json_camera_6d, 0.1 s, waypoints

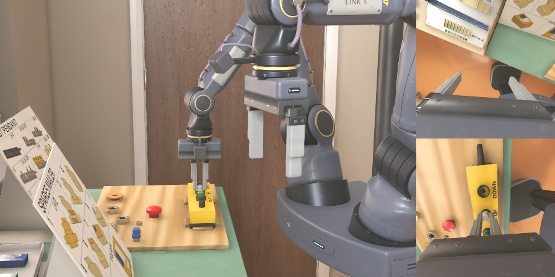R -22 122 1589, 0 98 20, 100 -1 5, 15. L 96 29 875, 1 98 20, -36 -19 92, 110. Base. Camera 523, 0 -98 -20
{"right": {"position": [-0.022, 0.122, 1.589], "rotation": [-0.052, -0.198, 0.979, 0.999, -0.014, 0.050], "gripper": 0.015}, "left": {"position": [0.096, 0.029, 0.875], "rotation": [-0.935, 0.077, -0.347, -0.355, -0.187, 0.916], "gripper": 0.110}, "base": [0.000, 0.000, 0.000]}

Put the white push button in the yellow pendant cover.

{"right": {"position": [-0.022, 0.123, 1.589], "rotation": [-0.059, -0.201, 0.978, 0.998, -0.015, 0.057], "gripper": 0.025}, "left": {"position": [0.096, 0.029, 0.875], "rotation": [-0.935, 0.076, -0.347, -0.355, -0.187, 0.916], "gripper": 0.110}, "base": [0.000, 0.000, 0.000]}
